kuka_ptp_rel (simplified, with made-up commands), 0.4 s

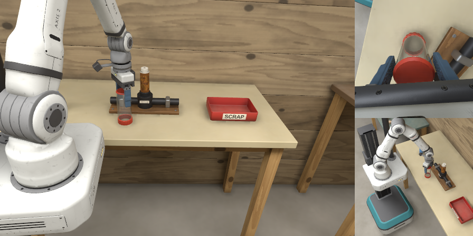R joints -66 22 126 0 32 40, 224 375 101, 0 0 -100, -44 90 0, 67. Torso joints 491. Base. Camera 302 -510 552, 13 85 -52, 99 -12 5

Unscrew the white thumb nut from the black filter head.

PTP_REL {A1 0.03, A2 -6.39, A3 -2.55, A4 0.06, A5 8.86, A6 30.46}
